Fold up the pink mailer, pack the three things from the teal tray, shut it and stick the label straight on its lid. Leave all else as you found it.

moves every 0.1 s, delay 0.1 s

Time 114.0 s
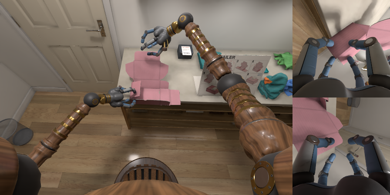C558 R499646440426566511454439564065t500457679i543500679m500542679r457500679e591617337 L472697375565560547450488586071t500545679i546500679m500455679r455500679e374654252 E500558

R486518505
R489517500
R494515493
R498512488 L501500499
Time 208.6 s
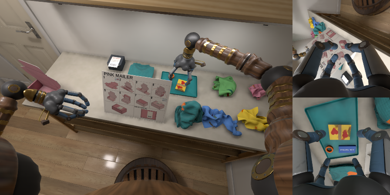C558 R563685411500600500408500461133t500424679i577500679m500576679r424500679e625598329 L416661332574567503456553428039t500529679i529500679m500471679r471500679e351630227 E500558

R515518496e503508494
R512513497e503503496
R507507498
hold
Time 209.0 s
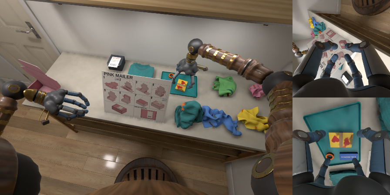C558 R569692410500600500408500461133t500424679i577500679m500576679r424500679e627601325 L416661332574567503456553428039t500529679i529500679m500471679r471500679e351630227 E500558

hold
hold
R500509499
R500520499500501500500
R500524499
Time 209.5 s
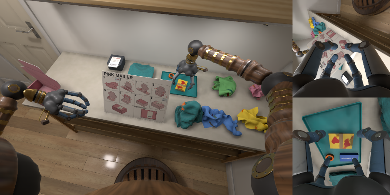C558 R569695410500600500408500461133t500424679i577500679m500576679r424500679e627602325 L416661332574567503455553428039t500529679i529500679m500471679r471500679e351630228 E500558

R500522500
R501518499
R501514498
R501512499
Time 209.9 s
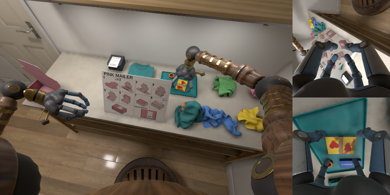C558 R569705410500600499407500462133t500424679i577500679m500576679r424500679e624608325 L416661332574567503455553428039t500529679i529500679m500471679r471500679e351630227 E500558

R500511499e495503502
R500506499
hold
hold
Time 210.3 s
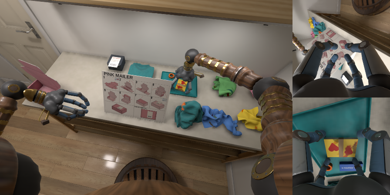C558 R569708410500600500407500462133t500424679i577500679m500576679r424500679e623609325 L416661332574567503455553428039t500529679i529500679m500471679r471500679e351630227 E500558

Rt500503500i498500500m500497500r503500500
Rt500505500i496500500m500495500r505500500
Rt500505500i496500500
Rt500505500i495500500m500495500r505500500
Rt500505500i495500500m500495500r505500500
Rt500505500i495500500m500495500r505500500
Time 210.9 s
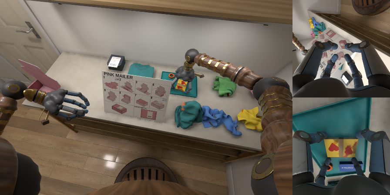C558 R569708410500600500407500462121t500430679i572500679m500571679r429500679e623609325 L416661332574567503455553428039t500529679i529500679m500471679r471500679e351630227 E500558

Rt500505500i495500500m500495500r505500500
Rt500505500i495500500m500495500r505500500
Rt500505500i495500500m500495500r505500500
Rt500501500i495500500m500495500r500499500
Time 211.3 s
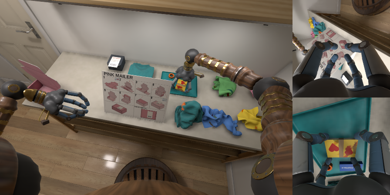C558 R569708410500600500407500462109t500436679i566500679m500564679r435501679e623609325 L416661332574567503455553428039t500529679i529500679m500471679r471500679e351630227 E500558

Rt500501500i498500500m500499500r501499500
Rt500505499i494500499m501494499r507499499
Rt500509498i489500498m501489498r513500498
Rt500510498i486500497m501486497r515499497
Ri487502498r514498498
Rm502489498r513496498
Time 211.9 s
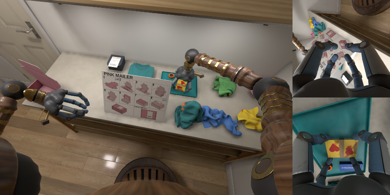C558 R569709410500600500407500462102t500439678i562498678m498560678r438502678e623609325 L416661332574567503455553428039t500529679i529500679m500471679r471500679e351630227 E500558

Ri489504498
Ri490505498m503490498r513495498
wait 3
Ri490505498m504490498r513494498
hold
hold
R501490499i490506498m505490499r513493498
R500479499
R500472499
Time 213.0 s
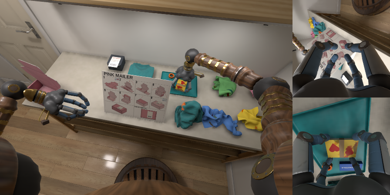C558 R569707410500600500407500462102t500439678i561498678m498560678r438502678e623608325 L416661332574567503455553428039t500529679i529500679m500471679r471500679e351630227 E500558

R499469498
R495463498i490507498r513492498e505483504
R491459497e504480506
R489458496e502480507
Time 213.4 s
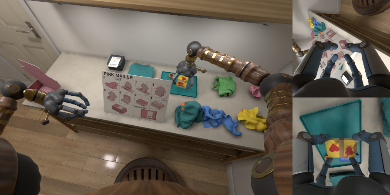C558 R567693409500600500407500462102t500439678i561499678m498560679r438502679e627603325 L416661332575567503455553428039t500529679i529500679m500471679r471500679e351630227 E500558

R489462497i490507498m506489498r513491498e500483507
R491470497e499487506
R495479498e499491504
R498489498e498496503
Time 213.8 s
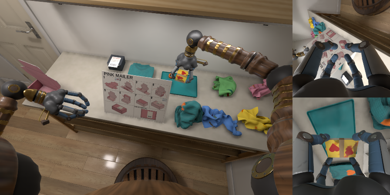C558 R563677408500600500407501462102t500439678i561499678m498560679r438501679e628595327 L416661332575567503456553428039t500529679i529500679m500471679r471500679e351630228 E500558

Re498499502
R501500499
Ri490508498m507489498
B500501500
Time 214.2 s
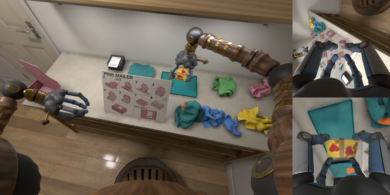C558 R562675408500600500407500462102t500439678i561499678m498560679r438501679e628594328 L416661332574567503455553428039t500529679i529500679m500471679r471500679e351630227 E500558

B501504500
B502511500
B504519500
Rm508489498 B506527501
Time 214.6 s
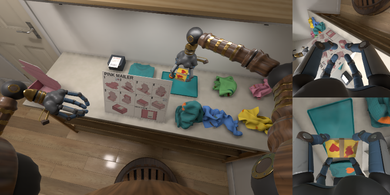C558 R561675408500600500407500462102t500439678i561499678m498560679r438501679e627594328 L415661332574567503455553428039t500529679i529500679m500471679r471500679e349630228 E500558

B507534501
B508540501
B509545501
B511551501
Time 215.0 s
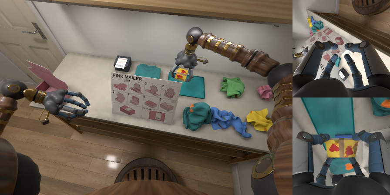C558 R562675408500600500407500462102t500439678i561499678m498560679r438501679e628594328 L416661332574567503455553428039t500529679i529500679m500471679r471500679e350630227 E500558

B511555500
Rt499508499m509489498 B512558501
B513561501
B513563501
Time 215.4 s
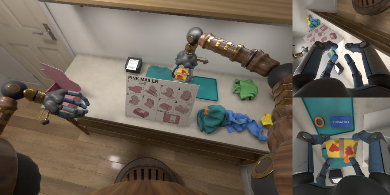C558 R562675408500600500407500462102t500439678i561499678m498560679r438501679e628594328 L416661332574567503455553428039t500529679i529500679m500471679r471500679e350630228 E500558

B513564501
B513563502
B513562501
B512560501
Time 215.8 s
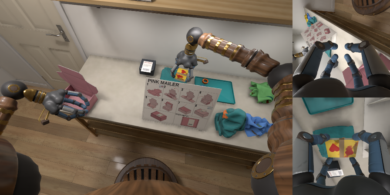C558 R562675408500600500407500462102t500439679i561499678m498560679r438501679e628594328 L416661332575567503456553428039t500529679i529500679m500471679r471500679e351630227 E500558

B511557501
B511553501
B510548501
B509542501
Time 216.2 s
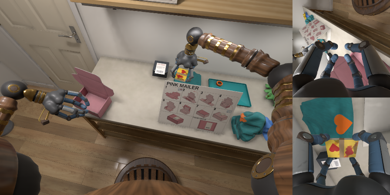C558 R562675408500600500407500462102t500439679i561499678m498560679r438501679e629594328 L416661332575567503456553428039t500529679i529500679m500471679r471500679e351630227 E500558

B507536501
B506529500
B505522500
B503515500
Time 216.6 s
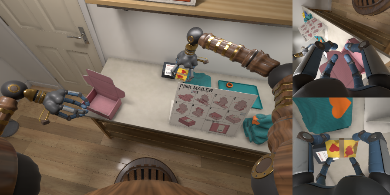C558 R563675408500600500407500462102t500439679i561499678m498560679r438501679e629594327 L417661332575567503456553428039t500529679i529500679m500471679r471500679e352630227 E500558

B501507500
hold
hold
hold
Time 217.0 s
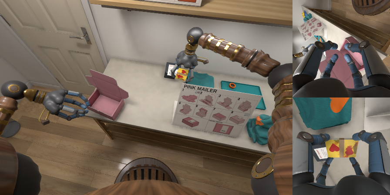C558 R563675408500600500407500462102t500439679i561499678m498560679r438501679e629594328 L417661332575567503456553428039t500529679i529500679m500471679r471500679e351630227 E500558

hold
hold
R494499498500501500500 L497499495e483475499
R489499497500502500500 L495499491e469451495
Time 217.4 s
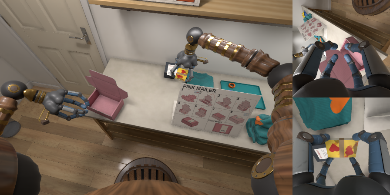C558 R562675408500600500407500462102t500439679i561499678m498560679r438501679e628594328 L416661332574567503455553428039t500529679i529500679m500471679r471500679e350630227 E500558

R486499497500503500500 L493499489e471449494
R485499497500504500500 L492499488e478455495
R478499496500504500500 L490499486e478447495
R472500496500505500500 L487499483e479441495
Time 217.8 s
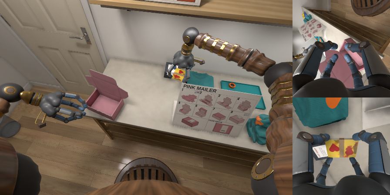C558 R556675407500600500406500466102t500439679i561499678m498560679r438501679e625594330 L413661328574567503455553428039t500529679i529500679m500471679r471500679e339609224 E500558

R469500495500506500500 L485499481e483442496
R463500494501508500500 L483499478e486439497
R455499493501509501500 L481498475e489436497
R451500486500512501500 L479498472e494439499
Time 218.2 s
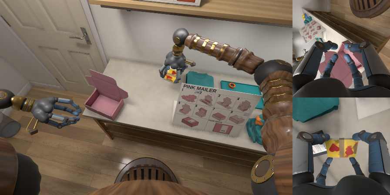C558 R542675406501600500403501476102t500439679i561499678m498560679r438501679e618596335 L407661320575567503456553428039t500529679i529500679m500471679r471500679e332583221 E500558

R452500476500515500500e483503507 L477499470e497441501
R460501464500518500500e484514504 L477500470e499446503
R472503452500521500500e494523495 L479499472e502456503
R481501446500523501500e502522490 L482498476e502466503
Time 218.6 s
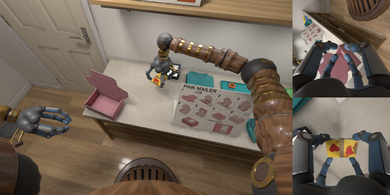C558 R522676396501600500400501498102t500439679i561499678m498560679r438501679e609600339 L397661308575567503456553428039t500529679i529500679m500471679r471500679e331557219 E500558

R487502443500523501500e505522487 L487499481e502478504
R489503442499522500500e503523487 L493499488e501488504
R488503442499522500500e500524487 Le500496505
R482504445499522500500e493525490 L500500499
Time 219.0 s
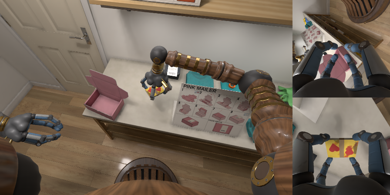C558 R514677372500600501405500533102t500439679i561499678m498560679r438501679e611610333 L390661301575567503456553428039t500529679i529500679m500471679r471500679e332545219 E500558

R474503449499521500500e482525495
R465503454499519500500e472519503
R459503460499518500500e465505514
R455503463499517500500e458504516
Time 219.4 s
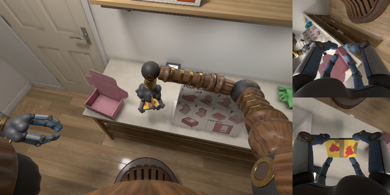C558 R502678350500600501421500561102t500439679i561499678m498560679r438501679e604620331 L390661300575567503456553428039t500529679i529500679m500471679r471500679e332545220 E500558

R453503465500517501500e455498518
R452503471500516501500e452498516
R451503480500515501500e449504510
R451503494500513501500e449507505
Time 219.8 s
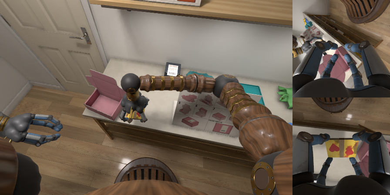C558 R482680335501600501439500580102t500439679i561499678m498560679r438501679e585620338 L390661300575567503455553428039t500529679i529500679m500471679r471500679e332545220 E500558

R453503511500509501500e453501505
R456503522500506501500e457496506
R458502527500505501500e459492506
R459502528500505502500e460491504
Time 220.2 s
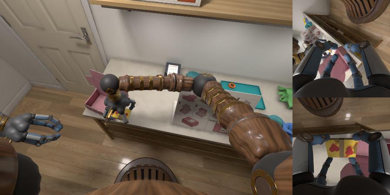C558 R460682338501600500452501588102t500439679i561499678m498560679r438501679e564620341 L390661301574567503455553428039t500529679i529500679m500471679r471500679e332545220 E500558

R459501528501505502500e459490502
R460501527501505501500e459489501
R462501526501504501500e460488500
R469501522501504502500e466490499
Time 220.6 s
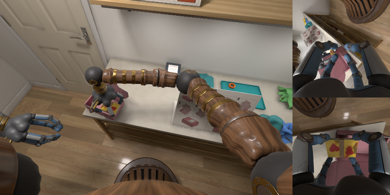C558 R442683349501600499460501592102t500439679i561499678m498560679r438501679e545616342 L391661300574567503455553428039t500529679i529500679m500471679r471500679e332545220 E500558

R478500517502503502500
R488500511
R496499505
hold
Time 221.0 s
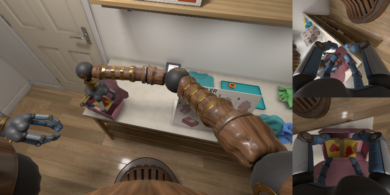C558 R431684357501600500464501593102t500439679i561499678m498560679r438501679e534613341 L391661300575567503456553428039t500529679i529500679m500471679r471500679e333545220 E500558

hold
hold
hold
hold
R502499500
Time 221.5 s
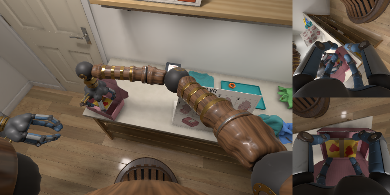C558 R430684357500600500464500593102t500439679i561499678m498560679r438501679e534613341 L391661300575567503456553428039t500529679i529500679m500471679r471500679e333545220 E500558

R503499499500501500500
hold
R501498499500500500500
hold
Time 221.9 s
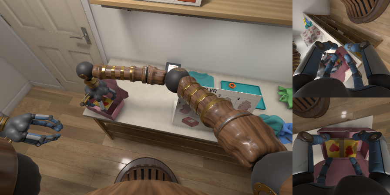C558 R431684357500600500464500593102t500439679i561499678m498560679r438501679e535613341 L391661300575567503456553428039t500529679i529500679m500471679r471500679e333545220 E500558

R500500500
R499507505
R498514510
R497518511
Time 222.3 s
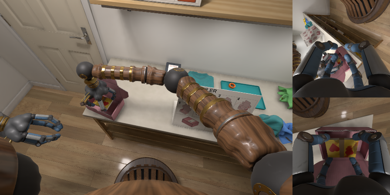C558 R430687359500600500464500593102t500439679i561499678m498560679r438501679e534613341 L391661300574567503456553428039t500529679i529500679m500471679r471500679e333545220 E500558

R497519510
R498519507
R501518503e493503496
R502518500e495503497
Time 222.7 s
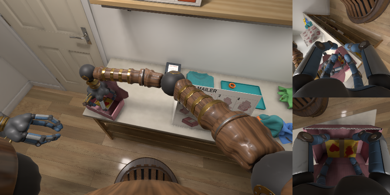C558 R429696363500600500464500593102t500439679i561499678m498560679r438501679e530615339 L391661300574567503455553428039t500529679i529500679m500471679r471500679e333545220 E500558

R502517500
R501516500
R501514500
R501511499
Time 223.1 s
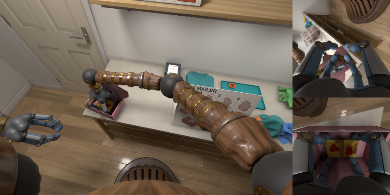C558 R429703364500600500464500593102t500439679i561499678m498560679r438501679e529617337 L391661300574567503455553428039t500529679i529500679m500471679r471500679e333545220 E500558

R502510499
R502509499
R501508498
R501505498
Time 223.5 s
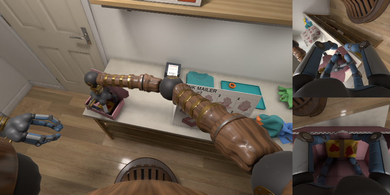C558 R429708364500600500464500593102t500439679i561499678m498560679r438501679e529619336 L391661300574567503455553428039t500529679i529500679m500471679r471500679e333545220 E500558

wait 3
Rt500504499i495504499m504495499r507496499
Rt500499500i499500500m500499500r501500500
Ri501500500m500501500r499500500
Rt500498500i502501500m500502500r498499500
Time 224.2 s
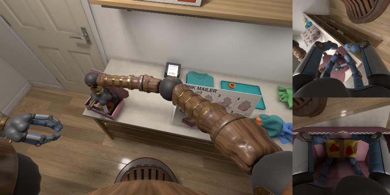C558 R429709364500600500464500593103t500438679i562498679m498561679r437502679e529620336 L391661300575567503456553428039t500529679i529500679m500471679r471500679e333545220 E500558

Rt500498500i503501500m501503500r498499500
Rt500497500i504501500m501503500r497499500
Rt500495500i506502500m502507500r495498500
Rt500495500i506502500m502507500r494498500
Rt500495500i506501500m502507500
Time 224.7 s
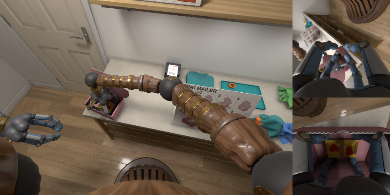C558 R429709364500600500464500593112t500434679i566500679m499565679r434500679e529620336 L391661300575567503456553428039t500529679i529500679m500471679r471500679e333545220 E500558

Rr496499500
Ri504500500
hold
Rt500499500i501500500m500501500r500501500
Rt500503500i495499500m499495500r505501500
Rt500507499i490499499m499490499r510501499
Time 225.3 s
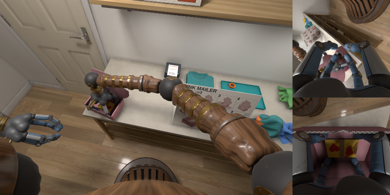C558 R429709364500600500464500593119t500431679i569501679m501569679r431499679e529620336 L391661300575567503456553428039t500529679i529500679m500471679r471500679e333545220 E500558

Rt500508499i488499499m499489499r511501498
Rt500506499r508501499
Rt500500501i501501500m501502500r498500500
hold
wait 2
